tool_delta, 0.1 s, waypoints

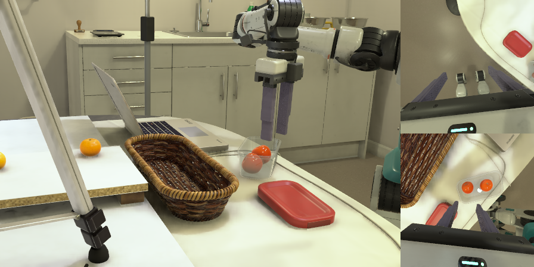R 174 281 1032, -2 100 3, 63 -1 78, 56. L 503 137 793, 0 100 0, -92 0 39, 128. Camera 1135, 1 27 96, 100 -3 0

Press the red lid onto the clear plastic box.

R456457507500501527500 L500500500500500500500
